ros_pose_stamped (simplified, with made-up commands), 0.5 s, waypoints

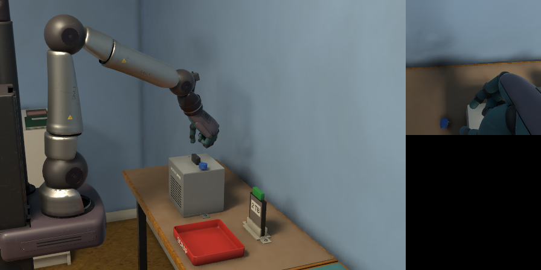R 486 125 1022, -8 51 -86, 85 -41 -32, 17, tips 14 24 125, 15 69 125, 6 44 74, -10 41 66, -22 39 59. Camera -39 -1246 1493, 35 89 -29, 93 -36 1
pose: {position: {x: 0.4863, y: 0.1248, z: 1.0224}, orientation: {x: -0.834, y: -0.483, z: -0.094, w: 0.248}}
gripper: {position: 0.0172}
thumb: {thumb_x: 0.0145, thumb_y: 0.0244, thumb_z: 0.1246}
index: {index_x: 0.0152, index_y: 0.0694, index_z: 0.1254}
middle: {middle_x: 0.0065, middle_y: 0.0437, middle_z: 0.0741}
ring: {ring_x: -0.0098, ring_y: 0.0405, ring_z: 0.0658}
little: {little_x: -0.0215, little_y: 0.0391, little_z: 0.0592}

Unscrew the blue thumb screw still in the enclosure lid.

pose: {position: {x: 0.4584, y: 0.0648, z: 1.0422}, orientation: {x: -0.988, y: -0.046, z: -0.095, w: 0.116}}
gripper: {position: 0.0168}
thumb: {thumb_x: 0.0146, thumb_y: 0.0242, thumb_z: 0.1247}
index: {index_x: 0.0151, index_y: 0.0696, index_z: 0.1255}
middle: {middle_x: 0.0064, middle_y: 0.0437, middle_z: 0.0742}
ring: {ring_x: -0.0098, ring_y: 0.0404, ring_z: 0.0656}
little: {little_x: -0.0213, little_y: 0.0391, little_z: 0.0592}
